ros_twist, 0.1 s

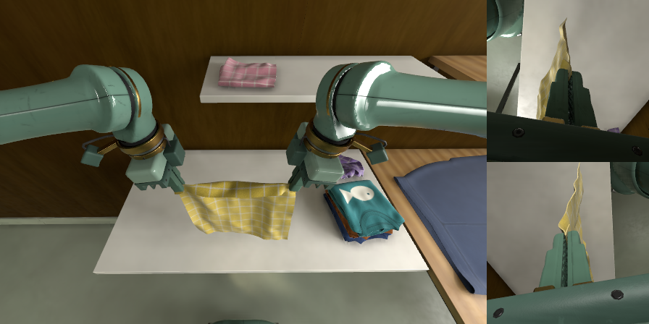R 379 -107 1051, 5 16 -99, -100 0 -6, 3. L 381 140 1046, 6 -14 -99, 100 4 5, 2. Base. Head 0 48. Camera 141 0 1383, 67 0 -74, 0 -100 0

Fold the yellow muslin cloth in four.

right_twist: {linear: {x: 0.000, y: 0.000, z: 0.000}, angular: {x: 0.00, y: 0.00, z: 0.00}}
right_gripper: {position: 0.000}
left_twist: {linear: {x: -0.003, y: 0.000, z: 0.009}, angular: {x: 0.00, y: 0.00, z: 0.00}}
left_gripper: {position: 0.000}
cmd_vel: {linear: {x: 0.000, y: 0.000}, angular: {z: 0.00}}
head: {pan: 0.00, tilt: 0.00}
